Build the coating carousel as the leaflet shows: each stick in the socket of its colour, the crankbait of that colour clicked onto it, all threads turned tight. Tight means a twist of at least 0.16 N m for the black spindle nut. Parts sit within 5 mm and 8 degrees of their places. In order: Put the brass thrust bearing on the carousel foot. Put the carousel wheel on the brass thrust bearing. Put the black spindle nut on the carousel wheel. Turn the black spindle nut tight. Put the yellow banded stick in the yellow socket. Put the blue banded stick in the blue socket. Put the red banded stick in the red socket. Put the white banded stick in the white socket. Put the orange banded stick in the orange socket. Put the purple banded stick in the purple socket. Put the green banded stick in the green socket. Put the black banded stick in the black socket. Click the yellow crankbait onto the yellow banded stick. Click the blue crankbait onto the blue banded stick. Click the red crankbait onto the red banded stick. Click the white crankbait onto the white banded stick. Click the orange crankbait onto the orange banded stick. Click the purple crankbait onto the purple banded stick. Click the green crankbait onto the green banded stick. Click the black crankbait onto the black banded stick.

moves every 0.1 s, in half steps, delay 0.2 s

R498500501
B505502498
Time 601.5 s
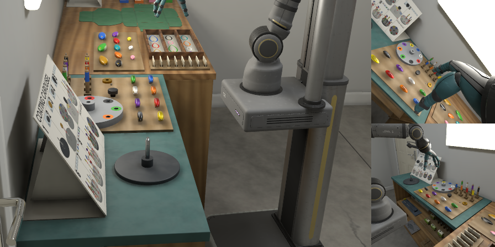C525 R493622723500600500403500478081t513490603i518589604m503590605e594580717

B517507492
B532512484
B543516479
B545517478
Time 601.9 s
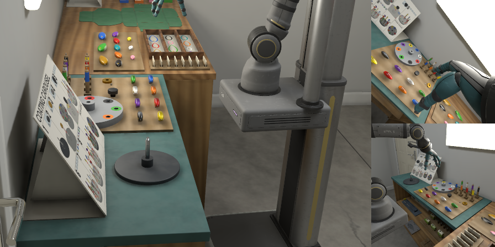C525 R488622722500600500402500480081t513490603i518589604m503590605e588580713

B540516480
B527511486
hold
hold
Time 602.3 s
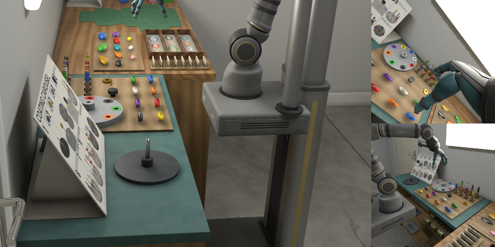C525 R473622717500600500401500485081t513490603i518589604m503590605e576580705

hold
hold
hold
R498500500
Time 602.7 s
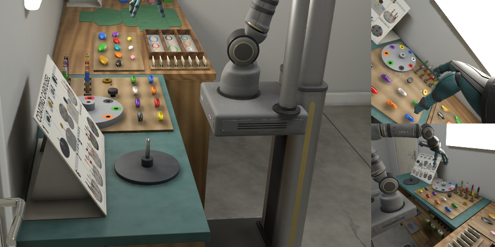C525 R473622717500600500401500485081t513490603i518589604m503590605e573580703

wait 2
R498498502
R498488502e500486500
R498470502e500470500
R498450500e500454500
R498436500e500446500
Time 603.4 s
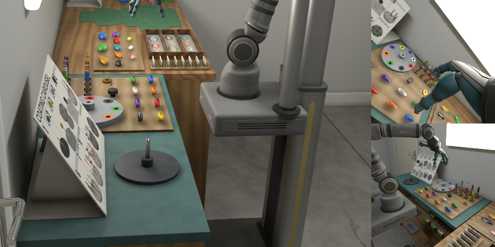C525 R473622717500600500401500485081t513490603i518589604m503590605e573580703

R498434500e500442500
R498436502e500440500
R498446502e500440500
R498464502e500452500
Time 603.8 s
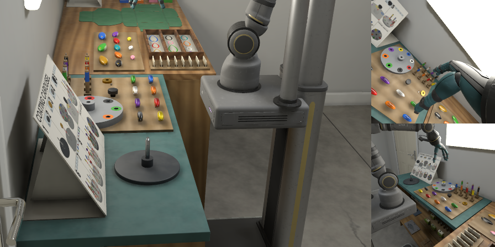C525 R473614717500600500401500485081t513490603i518589604m503590605e573572703

hold
hold
hold
hold
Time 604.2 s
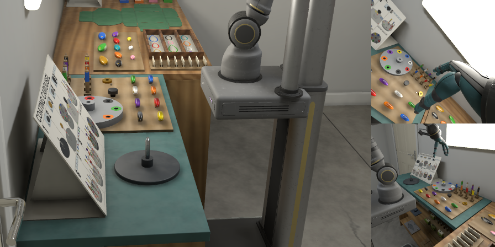C525 R473607717500600500401500485081t513490603i518589604m503590605e573564703

R484510497500502500500t500501501i500499501m500498500
R469526492t500507501i500493501m500493500
R442548486500506500500t500511501i500488501m500488500
R422566484500508500500t500514501i500489500m500488500
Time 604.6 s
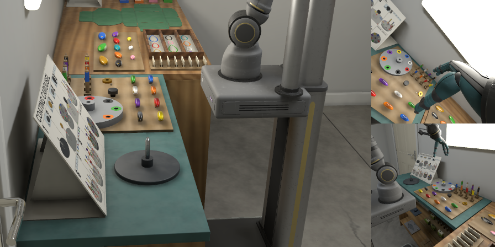C525 R471608717500600500401500486081t513492604i518586605m503588605e572564703

R403580486500510500500t500513500m500488500
R393590493500512500500t500505500i500494499m500495500
R388596508500514500500t500504500i500496500m500495500
R389598525500518502500t500505500i500498500m500499500
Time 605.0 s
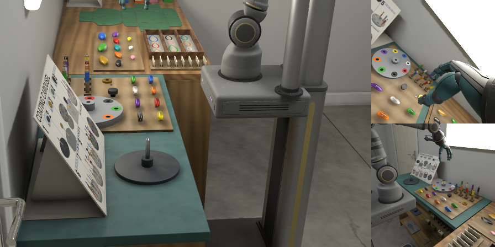C525 R459619715501600500400501490055t513506605i518574605m503574605e560561704

R401598547500518502500t500514499i500494500m500496500
R413598568500518502500t500502500i500498500m500499500
R432598586502518502500t500498500i500499500m500499500
R449598602502518502500
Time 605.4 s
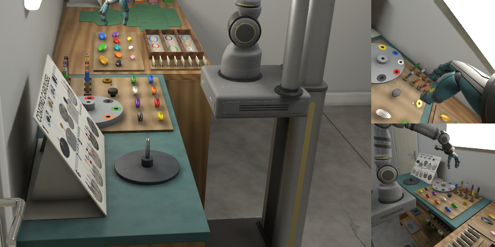C525 R445631718501600499400501498045t513513604i518570605m503571605e545561704

R468598610502516502500t500496500
R481598613502514502500
R492596602502512502500
R497598583500510502500
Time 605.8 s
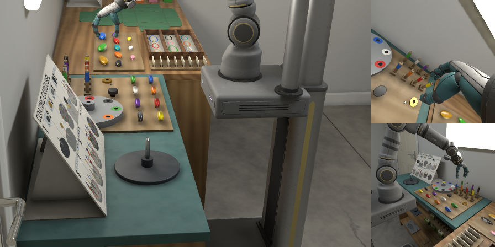C525 R437646733501600500400501507049t513509605i518570605m503571605e530565707

R501610555
R502622531500504500500
R501630515
R501626504
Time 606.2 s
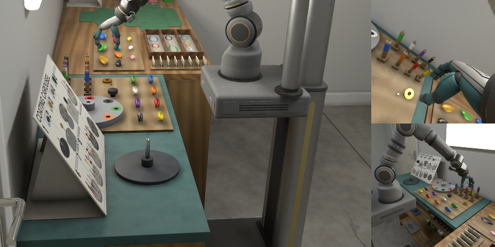C525 R436662745500600500401500511050t513508604i518570605m503571605e521570715

R502604502
R500576500
R500544500
hold
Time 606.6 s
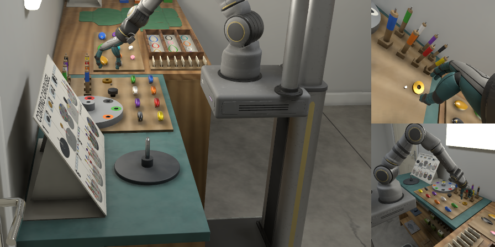C525 R436682746500600500401500512050t513508604i518570605m503571605e515579729

hold
hold
hold
hold
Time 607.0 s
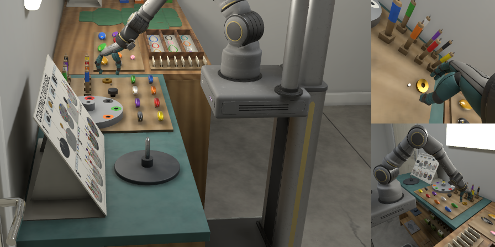C525 R436685746500600500401500512050t513508604i518570605m503571605e515581732

R498502500
R496508499
R494512501
R494514501
R494514501
R496514501
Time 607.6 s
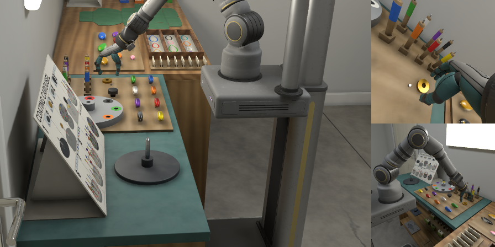C525 R436686746500600500401500512050t513508604i518570605m503571605e515582733

R498514502
R500516500
R500516500
R500516500
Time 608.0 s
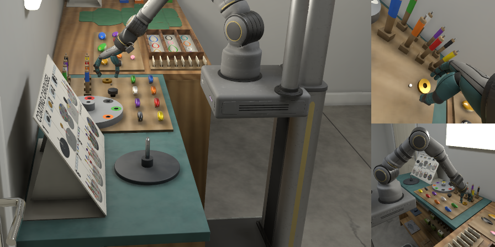C525 R435688746500600500401500512050t513508604i518570605m503571605e514584736

R500516500
R500516500
R498516500
R500516500
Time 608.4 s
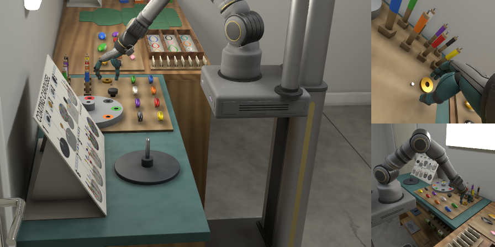C525 R435691746500600500401500512050t513508604i518570605m503571605e514586738

R498516500
R500500500
Ri500501500
hold
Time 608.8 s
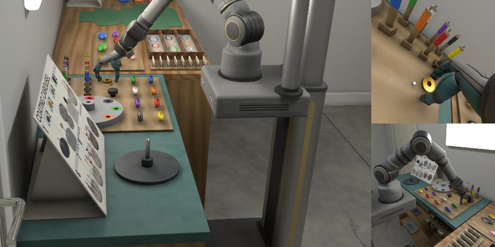C525 R435692746500600500401500512050t513508604i518570605m503571605e514587740

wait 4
Rt500503500i500497500m500497500
R500502500t500505500i500495500m500495500
Rt500505500
Rt500505500i500495500m500495500
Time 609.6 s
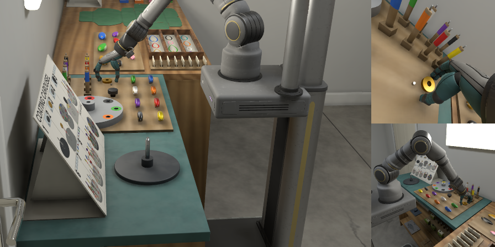C525 R435692746500600500401500512048t513509604i518570605m503570605e514587739

Rt500504500i500495500m500495500
Rt500504500i500495500m500495500
R500502500t500504500i500495500m500495500
Rt500504500i500495500m500495500
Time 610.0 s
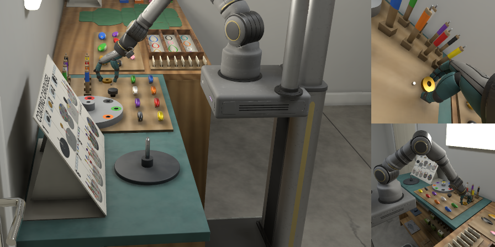C525 R435692746500600500401500512038t513514605i518565605m503564605e514587739

Rt500504500i500494500m500495500
Rt500504500i500494500m500495500
Rt500499500i500496500m500499500
Rt500504499i500497499
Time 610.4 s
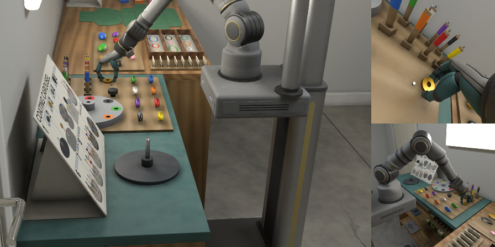C525 R435692746500600500401500512032t513516605i518562606m503559605e514587739

Rt500509498i500494498m500499499
Rm500498499
Rt501509499i500494499m500497499
hold
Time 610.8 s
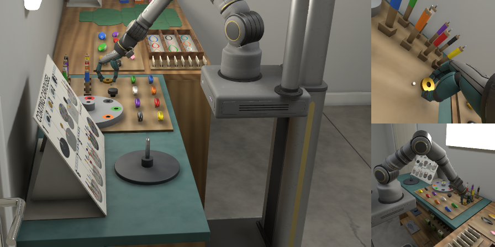C525 R435692746500600500401500512030t513517604i518561605m503558605e514587739

hold
R500484500
R500464498
R500442490500498500500
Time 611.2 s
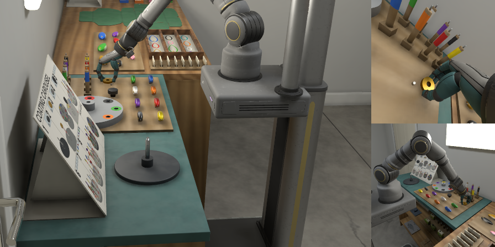C525 R435692746500600500401500512029t513518605i518561605m503558605e514587739

R504430478500494500500t500505499i500495499m500498500
R514438452500486500500t500506499
R524452423500476500500
R534468393500466500500t500508498i499494499m500498499
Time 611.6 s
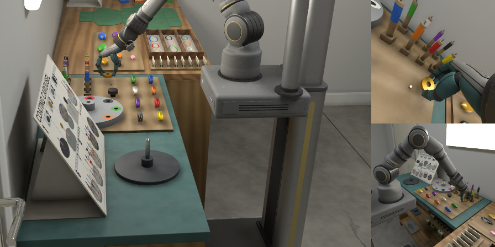C525 R436684744500600500401500510029t513518605i518561605m503558605e514582733

R541476369500460500500
R543478358500456500500t500509498i499493499m500497499
R545480350500454500500
R547480348500452500500
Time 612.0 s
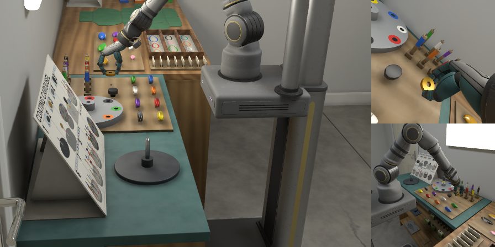C525 R441678726500600500400500491029t513518604i517561605m503558605e521574729

R547482346500452500500
R547482346498452500500
R547482346498452500500
R547480348498452498500
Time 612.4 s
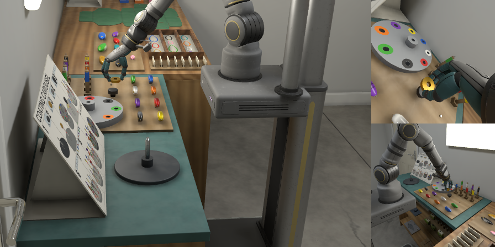C525 R447676705499600501405500469029t513518604i517560605m503557605e524572727

R547480348500452498500
R545480348500452500500
R547480346500452500500e497486434
R547480348498452500500
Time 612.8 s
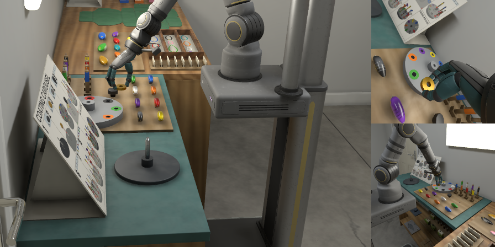C525 R454673682500600500416500446029t513518604i517560606m503557605e525569720

R547480348498454500500
R545480348498454500500
R545480348500454500500t499506499i500495499
R545478346500452500500
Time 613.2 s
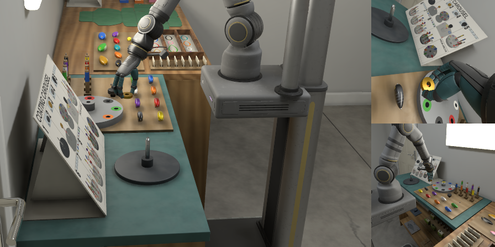C525 R462670656500600500434500425029t513518604i517560606m503557605e524567708

R547478346500452500500
R547478346498452500500
R547480348498454500500
R547480348498454500500t501508499
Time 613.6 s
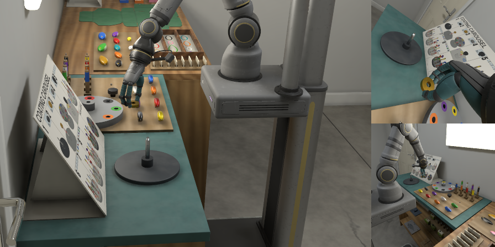C525 R468667635500600500452500413029t512517604i518560605m503557605e523567700

R547480348500454500500i500494499
R546480352500454500500t501509499
R543482360500456500500
R536494383500462500500
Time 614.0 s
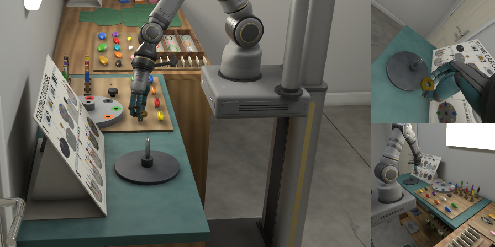C525 R476664609500600500477500403029t512518604i518560605m503557605e519572686

R528508410498472500500
R518526442498482500500
R510538469
R505532487
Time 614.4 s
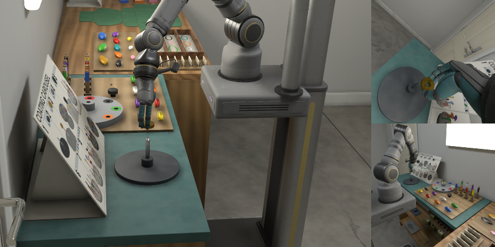C525 R481664594500600501493501400028t512518605i518560606m503557605e516576679

Rt500506499i500495499
hold
hold
hold
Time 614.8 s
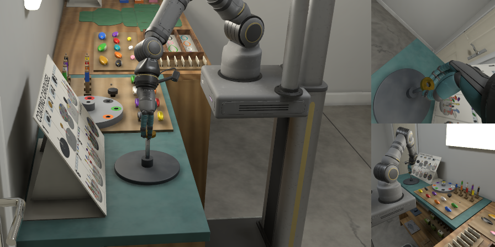C525 R482668591500600500496500400029t512518605i518560606m503557605e513580676

hold
hold
R499498504
R497498505
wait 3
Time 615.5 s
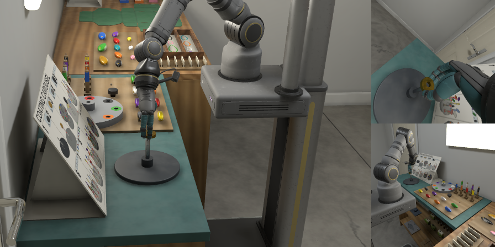C525 R482669592500600500496500400029t512517605i518560605m503557605e513580676

R500498502
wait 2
R498498502
R496502501
R494506501500500498500t501507499i499495499
R496510501
R498510502
R500512502
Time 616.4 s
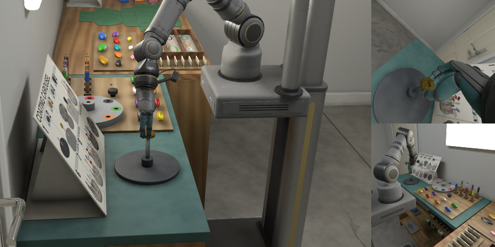C525 R481669592501600500496500400029t513517605i518560605m503557605e512581675

R500512502
R500514502
R500514502
R500514502
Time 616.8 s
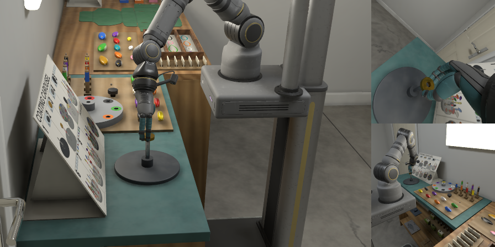C525 R481671592501600500496500400029t513517605i517560605m503557605e512582675

R500514502
R500514502
R500514502
R500514502
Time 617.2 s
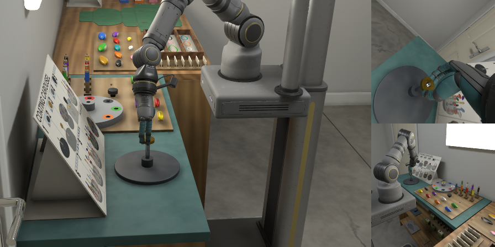C525 R481673592501600500496500400029t513517605i517560605m503557605e511583675

R500514502
R500512502
R500512502
R500514502
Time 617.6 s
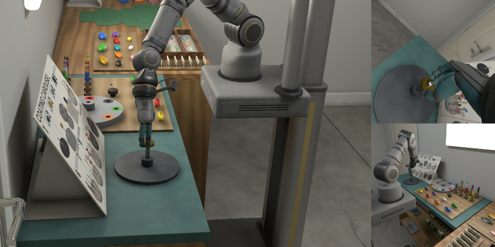C525 R481676592501600500496500400029t513517605i517560605m503557605e510585674

R500514502
R500514502
R500512502
R500514502
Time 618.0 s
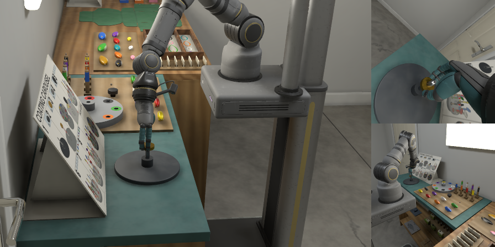C525 R481678592501600500496500400029t513517605i517560605m503557605e509586674

R500514502
R500514502
R500514502
R500512502
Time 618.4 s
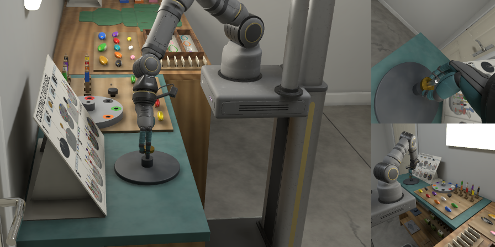C525 R481681592501600500496500400029t513517605i517560605m503557605e508587674

R500514502
R500514502
R500514502
R500514502
